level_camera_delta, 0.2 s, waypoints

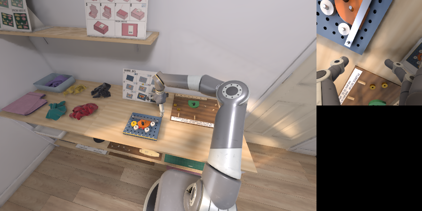R 10 647 579, -1 100 1, -24 -1 97, 94, tips 0 -66 176, 30 124 157, 0 51 178, -30 125 157. Base. Camera 759, 0 72 69, 100 0 0

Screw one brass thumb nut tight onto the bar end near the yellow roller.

R560500520501476500468t500515500i500501499m500481500r500499500 B500500500
